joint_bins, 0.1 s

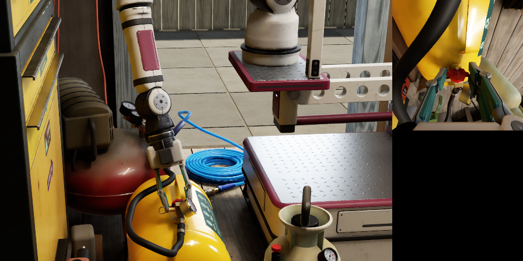R joints -16 72 25 109 -6 3 -57, 664 347 305, -21 33 -92, -98 -1 22, 44. Torso joints 66. Camera 781 1772 1015, -11 -93 -34, -99 11 0

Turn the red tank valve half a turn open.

117 124 119 137 131 107 129 52 128
